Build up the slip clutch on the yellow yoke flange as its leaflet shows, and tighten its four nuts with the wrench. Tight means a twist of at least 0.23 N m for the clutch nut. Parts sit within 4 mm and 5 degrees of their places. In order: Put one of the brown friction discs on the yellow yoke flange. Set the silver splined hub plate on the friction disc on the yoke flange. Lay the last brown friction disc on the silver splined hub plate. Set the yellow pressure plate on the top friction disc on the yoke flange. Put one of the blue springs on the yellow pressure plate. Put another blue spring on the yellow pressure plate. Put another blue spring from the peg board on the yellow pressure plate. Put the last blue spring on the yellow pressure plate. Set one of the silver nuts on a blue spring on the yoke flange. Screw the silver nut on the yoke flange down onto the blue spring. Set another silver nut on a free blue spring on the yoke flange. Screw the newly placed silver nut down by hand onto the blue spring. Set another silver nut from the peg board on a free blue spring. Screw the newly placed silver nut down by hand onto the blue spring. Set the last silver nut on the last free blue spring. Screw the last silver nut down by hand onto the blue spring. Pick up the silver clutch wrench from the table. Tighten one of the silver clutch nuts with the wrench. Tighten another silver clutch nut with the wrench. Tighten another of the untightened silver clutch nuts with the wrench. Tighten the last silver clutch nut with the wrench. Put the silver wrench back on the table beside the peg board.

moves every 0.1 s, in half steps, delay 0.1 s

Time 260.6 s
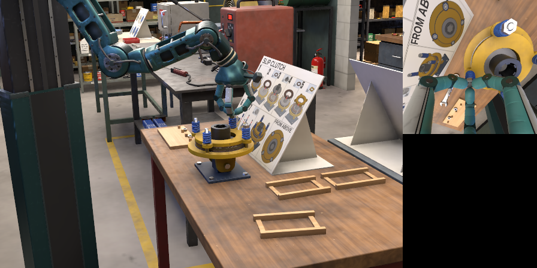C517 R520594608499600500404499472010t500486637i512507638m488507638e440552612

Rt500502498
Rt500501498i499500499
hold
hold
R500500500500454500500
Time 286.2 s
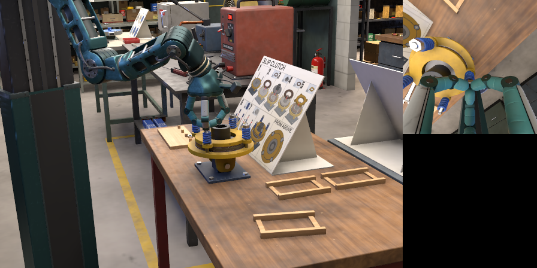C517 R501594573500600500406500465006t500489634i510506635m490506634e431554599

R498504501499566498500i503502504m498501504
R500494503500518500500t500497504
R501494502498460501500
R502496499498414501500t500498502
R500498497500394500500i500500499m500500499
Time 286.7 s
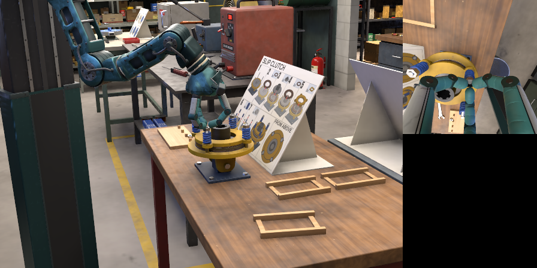C517 R501593574499600500400499500011t500487638i512507638m488507638e428556603

R500498497502390499500i499499498m501500498
R502500499502390499500
R502502499502398499500t500501499
R502512499502436499500t500502498
R502522499500484500500
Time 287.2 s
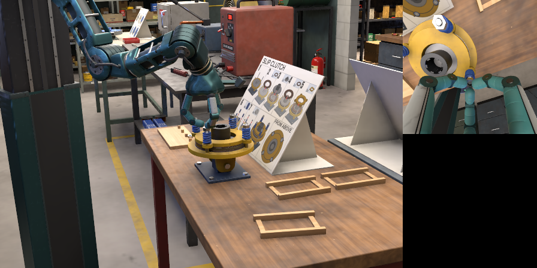C517 R501593574500600500446500416011t500485639i512507637m489506637e437550594

R500520500498542501500
R497518500500590500500t500501499
R497516500501610502500i501501503m499500503
R498516501501614502500t500502499
R498516501501614502500m498501504
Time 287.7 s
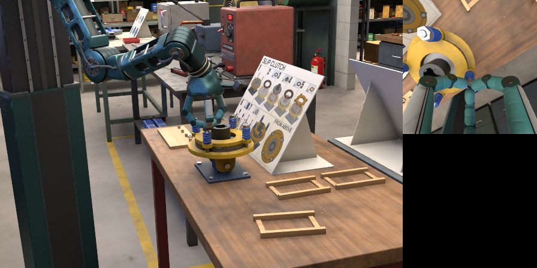C517 R501594574500600500416500446008t500486637i510506634m490506634e432553598

R498514501500606500500i502501504
R498504501500568500500m498501505
R498494501500526500500i503501505
R500494500t500503498m497502504
R500496500
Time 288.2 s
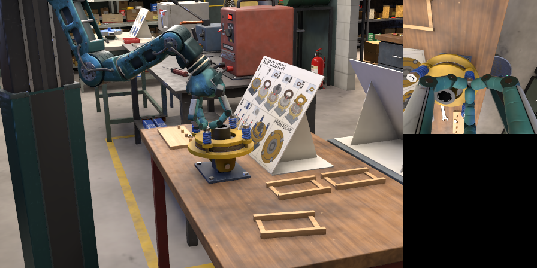C517 R501593574499600501401499515009t500486637i511506637m490506637e428556604

Rt500501500
R500498500t500499501i501501501
Ri501501500m499500500
Ri500500499m501499498
Ri499499498m501499497
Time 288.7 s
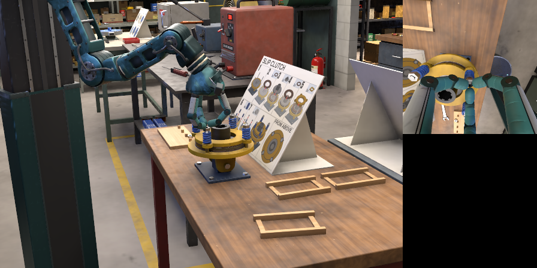C517 R501593574500600500401500515011t500488636i512507639m487507639e428556604

Ri499499498
R498500501499492498500
R498500501500454500500
R500500500500414500500
R500500497500394500500
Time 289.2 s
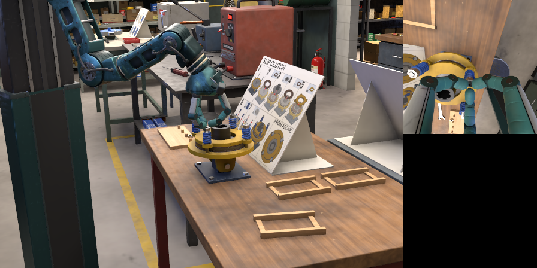C517 R501593574499600500400499501009t500488637i511507637m489507636e428556603

R500500497500390500500
R502500499502388499500
R502502499503396500500
R500512500501436502500
R500522500500484500500
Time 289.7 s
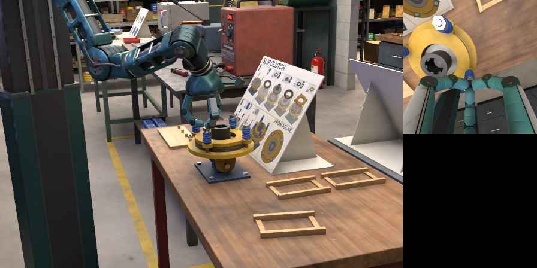C517 R501593574500600500446500416009t500488637i511507637m489507636e437550594

R498520501500542500500
R497518500501590502500
R497518500502610503500t500498502m500500502
R498518501501614502500t500498503m499500503
R498516501501614502500t500497503i502501503
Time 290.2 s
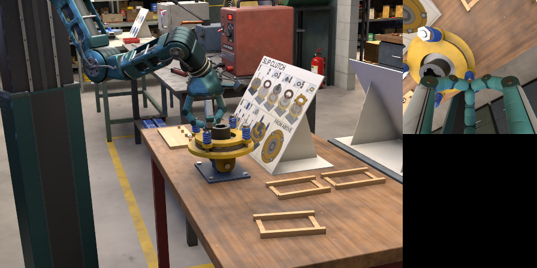C517 R501594574500600500416500446007t500489635i510506635m489506635e432553597

R498514501500606500500t500497504
R498504501500568500500i502501504m498501504
R500494500500518500500t500496504i503502504
R500494500498460501500
R502496499500414500500
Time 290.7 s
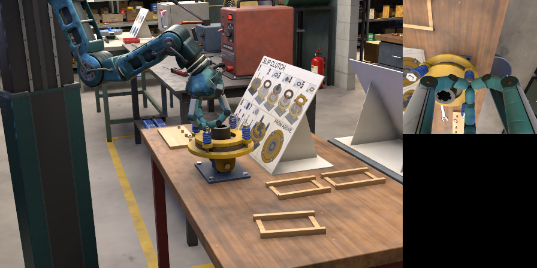C517 R501593574500600501401500512009t500487637i511506637m489506637e428556604

R502498499500394500500t500499501i500500499m500500499
R502500499499390498500i499499498
R502500499502388499500t500502498m501500498
R502500499502396499500
R502512499500436500500t500502498
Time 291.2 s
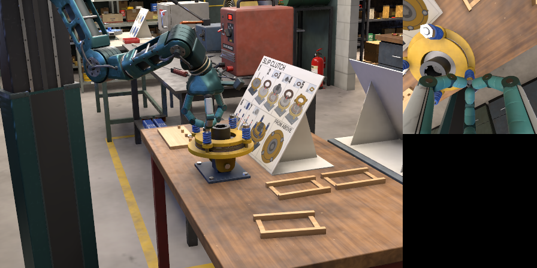C517 R501593574500600500431500428011t500485639i512507637m489507637e435552595

R500522500500486500500
R497520500501544502500
R497518500501590502500
R497518500501610502500t500499502
R498518501501614502500i501501503m499501503
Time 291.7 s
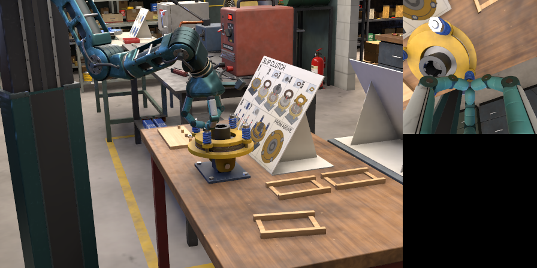C517 R501594574501600500428500430007t500488635i510506635m490506635e435552596

R498516501501614502500t500498503
R498514501501606502500t500498504m498501504
R498504501500566500500i502501504
R498494501498518501500t500497504
R500494500498460501500i502501503m497501503
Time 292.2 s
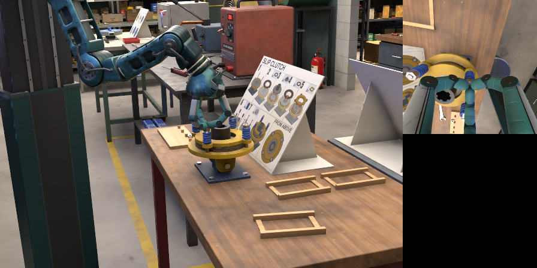C517 R501594574500600501401500513007t500488636i510506636m490506636e428556604

R502496499500414500500i502501501m499501501
R500498497500394497500i501500499m500500499
R502500499500390497500i500500498m501499498
R502500499500390500500t500501499
R502502499500396500500t500501498i499500499
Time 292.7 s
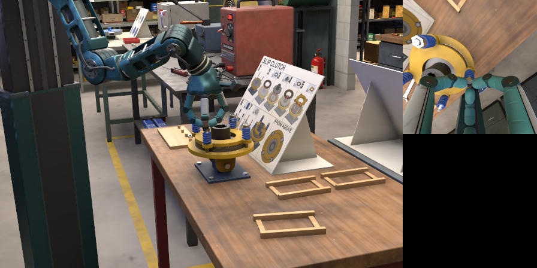C517 R501593574500600500417500444011t500486639i512507637m488507638e432553597

R502512499502436499500
R502522499500484500500
R497520500500542503500
R497518500501590502500
R498518501501610502500
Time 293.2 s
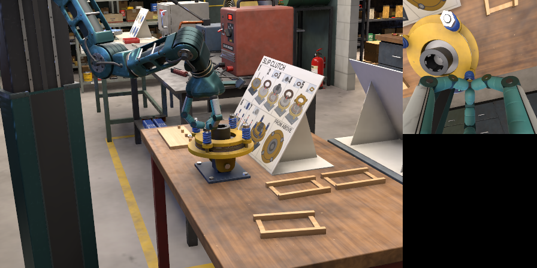C517 R501594574501600500443500418007t500488635i510506635m490506635e437550594

R500518500501614502500t500499503i501501503m498501503
R500516500501614502500
R500514500500606500500t500498503i502501503
R500504500500568500500t500497503i502501503m498501503
R500494500500518500500t500497504i503502504m497502504
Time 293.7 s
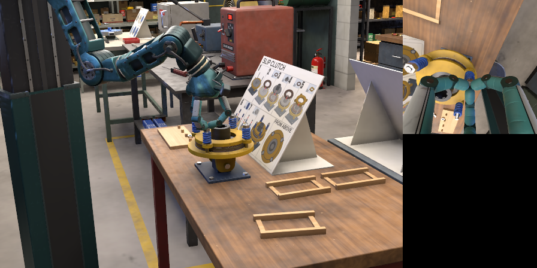C517 R501594574500600501400500504006t500489635i510506635m490506635e428556603

R500492500498460501500
R500496500497414500500
R500498500499394498500i500500499m501500499
R502500499502390499500t500500499i499499498m501499498
R503500498502390499500
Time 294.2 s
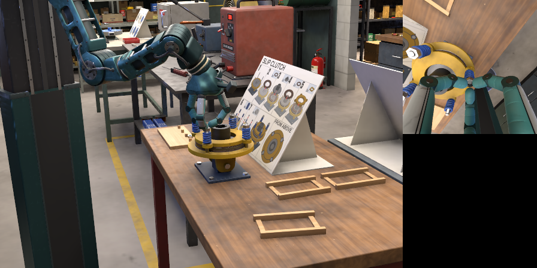C517 R501593574499600500408499462012t500486639i512507639m487507639e431555599

R503502498502396499500t500501498
R502512499500436500500
R500522500500484500500
R497520500501544502500
R497518500501590502500
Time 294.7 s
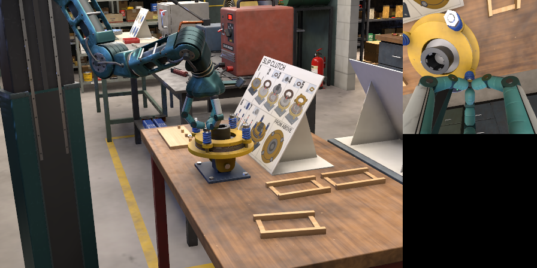C517 R501594574501600500453500412008t500488635i511506635m489506635e438549593

R497518500500610503500t500499502
R498518501500614503500
R498518501501614502500t500498503i502501503m499501503
R498514501500606500500
R498504501500568500500t500498504m498501504
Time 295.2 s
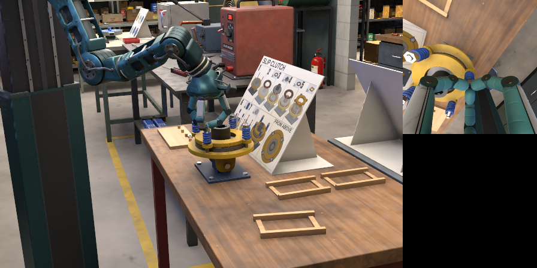C517 R501594573500600500401500485007t500488634i510506635m490506635e429555601

R500494503i503501504
R501494502t500498503
R502496499499502498500t500498502i501501500
Ri500500499m500500499
Rt500499500
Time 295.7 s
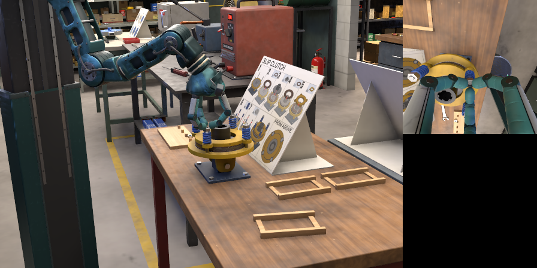C517 R501593574500600501401500515011t500486638i512507638m488507638e428557604

Rt500501498
Ri499500499
Rm500500499
hold
R500500500500492500500
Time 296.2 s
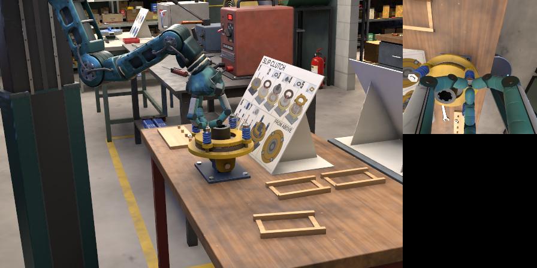C517 R501593574500600500401500515010t500487637i511507637m489507637e428556604

R500500500500454500500
R500500500500414500500
R502498499500394500500
R502500499500388500500
R500500497502388499500
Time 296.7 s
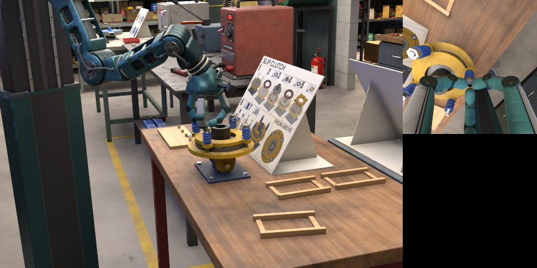C517 R501593574500600500408499462010t500487637i511507636m489507636e431554599

R500502500502396499500
R500512500501436502500
R500522500501486502500
R499520498501544502500
R497518500500590503500m500500502
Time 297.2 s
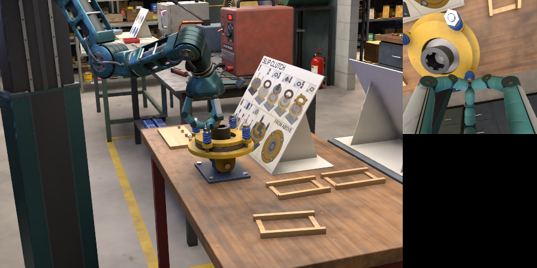C517 R501594574501600500453500412008t500488635i511506635m489506635e438549593

R497518500500610503500i501501502
R498516501501614502500t500498503i501501503
R498516501500614500500m499501503
R498514501500606500500t500498504i502501504m499501504
R498504501500568500500
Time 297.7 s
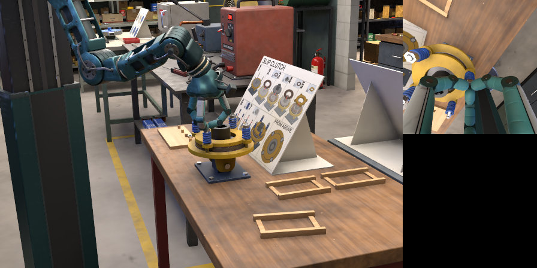C517 R501594573500600500401500485007t500488635i510506635m490506635e429556601

R498494501500518500500t500497504m498501504
R500494500500460500500i503501503
R502496499500414500500i502501501
R500498497500394500500i500500499m499500499
R500500497499390498500i499499498m500500498
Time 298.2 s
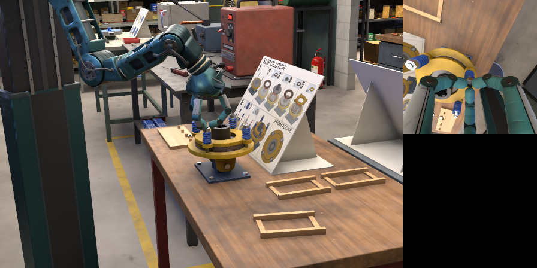C517 R501593574499600500402499482011t500486638i512507639m488507639e429555601

R502500499502390499500t500501499
R503502500502396499500t500501498
R502512499500434500500
R500522500500486500500t500501499
R497520500501544502500
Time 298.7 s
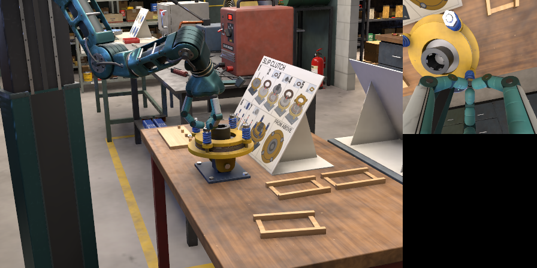C517 R501594574501600500453500411009t500487636i511506636m489506636e438549593

R497518500501590502500
R497518500500610503500
R498518501500614503500i502501502
R498518501501614502500t500498503i502501503m499501503
R498514501500606500500
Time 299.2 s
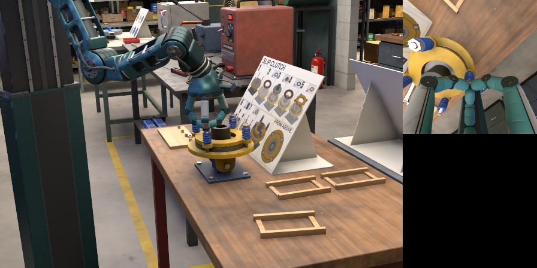C517 R501594574500600500406500465007t500489635i510506635m490506635e430555600

R498504501500568500500t500497504m498501504
R498494501500518500500i503502504
R500494500500460500500t500497503
R502496499499414498500i501501501
R500498497499394498500i500500499m500500499
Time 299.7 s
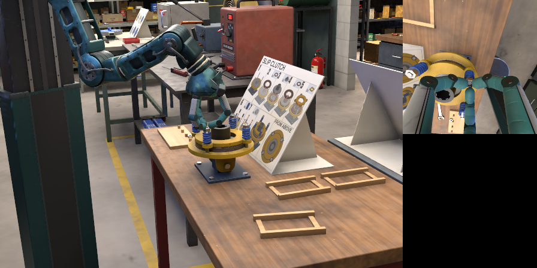C517 R501593574499600501400499501011t500487638i512507638m488507638e428556603

R502498499500390500500
R502500499500390500500t500501499i499499498m501500498
R502502499502396499500t500502498
R502512499502436499500
R502522499500486500500
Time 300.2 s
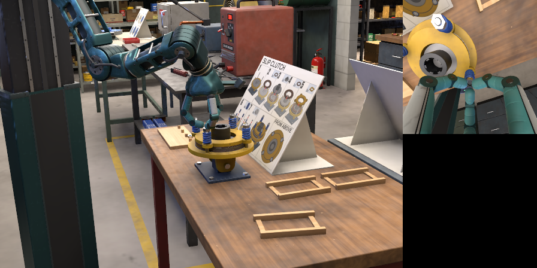C517 R501593574500600500446500416010t500486638i511507636m489506637e437550594

R499520498501544502500
R497518500501588502500
R497518500500610503500t500498502i501501502m499500502
R498516501500614503500t500498503i501501503m499501503
R498516501500614500500
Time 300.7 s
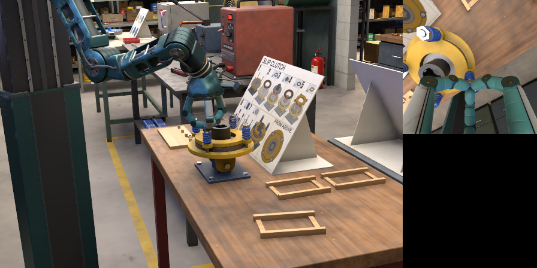C517 R501594574500600500415500447006t500489634i510506634m490506634e432553598

R498514501500606500500t500497504i502501504m498501504
R498504501500568500500
R500494500500518500500t500496504
R502494499500460500500i503502503m497502503
R502496499500414500500t500498502m498501501
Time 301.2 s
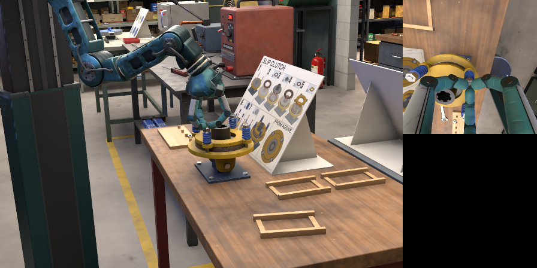C517 R501594574500600501401499512009t500487637i511506637m489506637e428556604

R500498500499394498500i500500499m500500499
R500498500499390498500m501499498
R502500499500390500500t500501499
R503502498502396499500t500502498
R502512499502436499500t500502498i499500499
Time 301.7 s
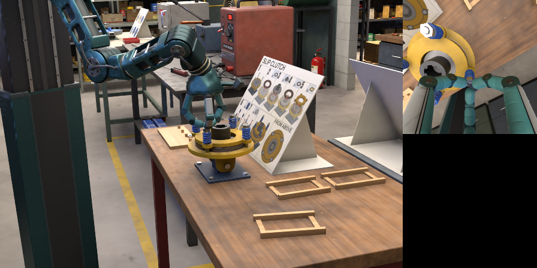C517 R501593574500600499431499428011t500485639i512507637m488507637e435552596

R502522499500484500500
R497520500501544502500t500501499
R497518500501590502500
R497516500501610502500i501501503m499500503
R498516501501614502500t500502499
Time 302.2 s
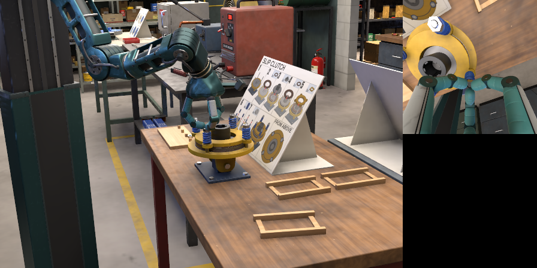C517 R501594574501600500428500430008t500486637i510506634m490506634e434552596

R498516501501614502500m499501504
R498514501500606500500i502501504m498501504
R498504501500566500500
R498494501500526500500t500503499i503502505m498501505
R500494500t500503498m497502504
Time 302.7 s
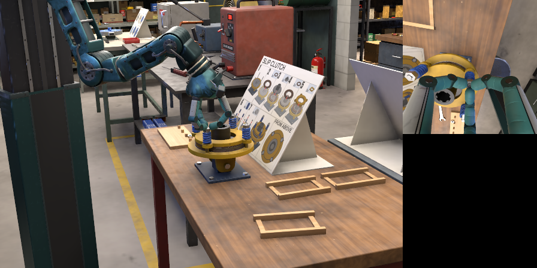C517 R501594574500600501401500512008t500486637i510506636m490506636e428556604

R500496500
Rt500500499
Rt500499501i502501501m499501501
Ri501501500m500500499
Rt500499501i500500499m501499498
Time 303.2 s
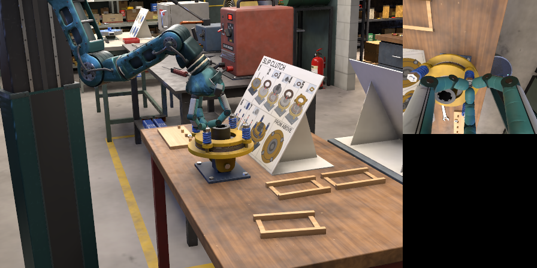C517 R501593574500600501401500515010t500488635i512507639m487507639e428556604

Ri499499497m501499497
R500498500i498499498
R500498500500492500500
R500500500500454500500
R500500500500412500500
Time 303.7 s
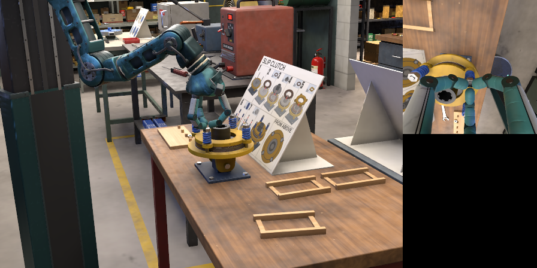C517 R501593574500600500401500513009t500487636i511507637m489506636e428556604

R500500497500394500500
R500500497500390500500
R502500499502390499500
R500502500502396499500
R500512500500436500500
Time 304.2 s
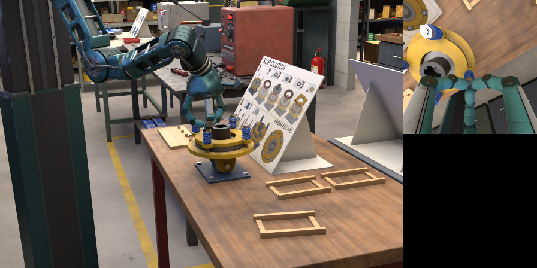C517 R501593574500600500431500428009t500487636i511506637m489507636e435552595

R500522500501484502500
R498520501501542502500
R497518500501590502500m500500502
R497518500501610502500t500498502i502501502
R498518501501614502500t500498503
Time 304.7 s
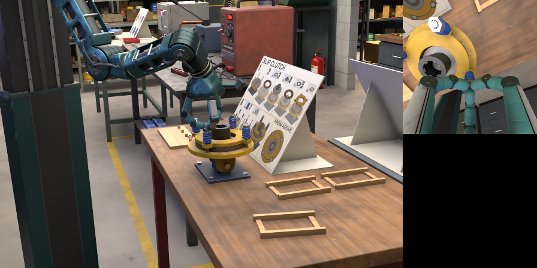C517 R501594574501600500428500430007t500488635i510506635m489506635e434552596

R498518501501614502500i502501503m499501503
R498514501501606502500
R500504503500568500500t500497504i503502504m499501504
R501494502500518500500t500497504m498501504
R500494500498460501500i503502503
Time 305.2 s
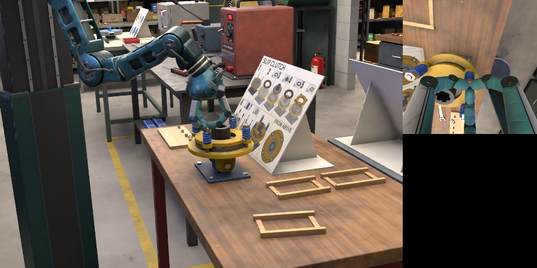C517 R501594574500600501401500513007t500488636i510506636m490506636e427556604

R500496500498414501500t500498502
R499498498500394500500i499500499m500500499
R500500497500390497500
R502500499502390499500t500501499i498499498
R502502499500396500500m500500499
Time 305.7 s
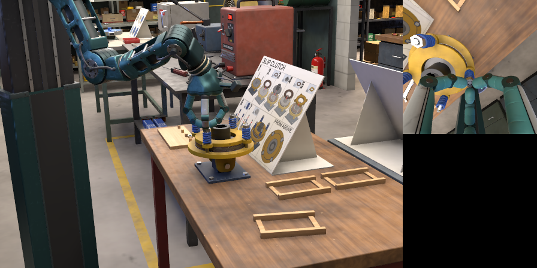C517 R501593574500600500417500444011t500486639i512507638m489507638e432553597

R502512499502434499500t500501498
R502522499502484499500
R499520498500544503500
R497518500500590503500
R498518501501610502500i501501502
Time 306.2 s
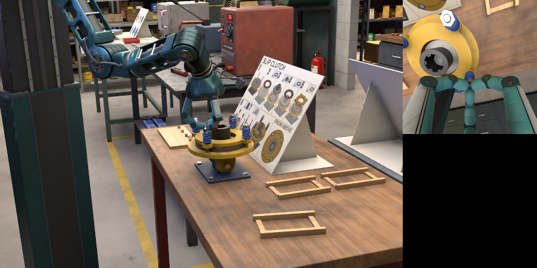C517 R501594574501600500443500418007t500488635i510506635m490506635e437550594

R498518501501614502500t500499503
R498518501501614502500i502501503m498501503
R498514501500606500500t500498503
R498504501500568500500t500497504m498501504
R500494500500518500500i503502504
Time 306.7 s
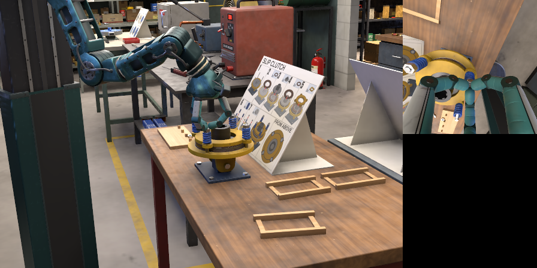C517 R501594574500600500400500504006t500489635i510506635m490506635e428556603

R500492500498460501500
R500496500499414498500t500498502i501501501
R502498499499394498500i499500499m500500499
R500498497500390500500t500501499i499499498
R502500499500390500500m501500498
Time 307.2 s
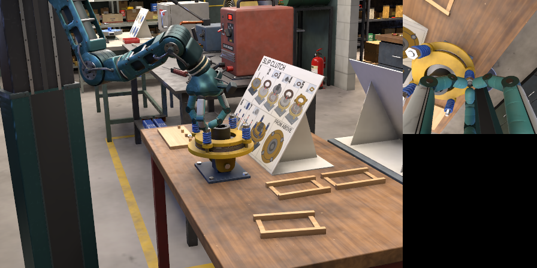C517 R501593574500600500408499462011t500486638i512507638m488507638e430555600

R503502498502396499500t500501498
R502512499502434499500
R502522499500486500500
R497520500501544502500
R497518500501590502500
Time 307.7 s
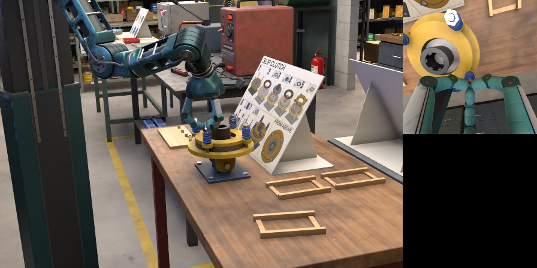C517 R501594574501600500453500412008t500488635i511506635m489506635e438549593

R497518500501610502500t500499502m499500502
R498518501500614503500t500499503i501501503m499501503
R498516501500614503500
R498514501500606500500t500498504m498501504
R498504501500568500500t500497504i502501504
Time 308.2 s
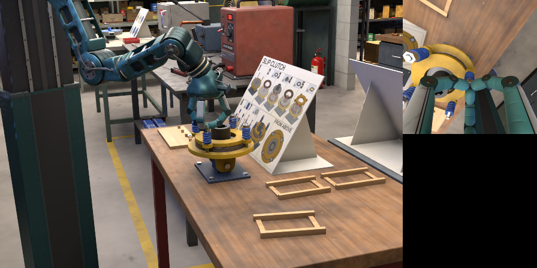C517 R501595574500600500401500485006t500489635i510506635m490506635e429555601

R500494500500518500500t500497504
R500494500500460500500t500497503i502501503m498501503
R502496499499414498500m499501501
R502498499499394498500i501500499m500500499
R500500497500390500500i500500498m501500498
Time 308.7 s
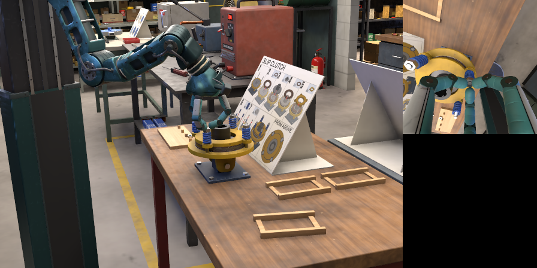C517 R501593574499600500402499482011t500486638i512507639m488507639e429556601

R502500499500390500500t500501499
R502502499502396499500t500501498i499500499
R502512499502434499500
R502522499500484500500t500501499
R497520500500544503500
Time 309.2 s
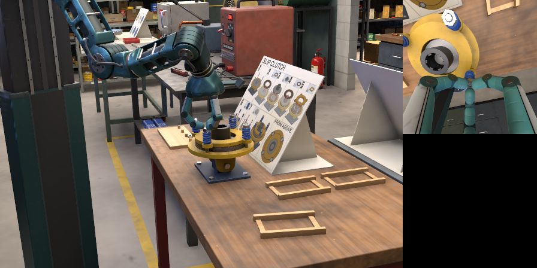C517 R501594574501600500453500411009t500487636i511506636m489506636e438549593

R497518500501590502500
R498518501501610502500
R498518501501614502500
R498518501501614502500t500498503i502501503m498501503
R498516501500606500500
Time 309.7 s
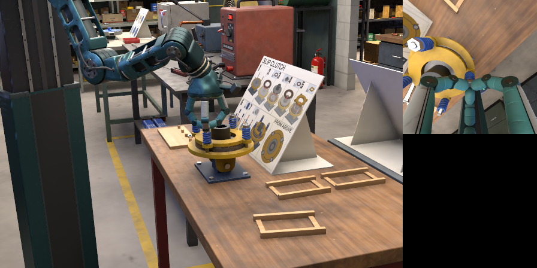C517 R501595574500600500406500465007t500489635i510506635m490506635e430555600

R498504501500568500500t500497504m498501504
R498496501500526500500i503501504
R500494500m498501503
R502496499t500498502m498501502
Rm499501500
